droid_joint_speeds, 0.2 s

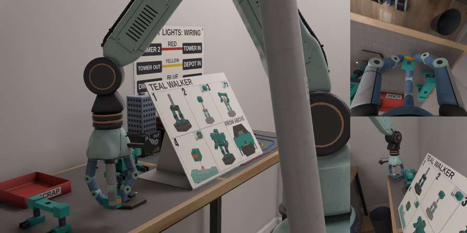R joints -34 11 124 -7 39 -37, 292 212 56, -3 0 -100, 25 97 -1, 26, tips 0 -20 145, 19 11 146, -18 11 145. Torso joints 224. Base. Camera -304 788 370, 59 -79 -17, -80 -60 -1

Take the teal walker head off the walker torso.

[0.03, 0.25, 0.08, -0.05, -0.33, 0.03, 0.92, 0.000, -0.004, 0.005, 0.000, 0.000, 0.000, -0.005, 0.003, 0.004, 0.000, 0.000, 0.000, 0.00]
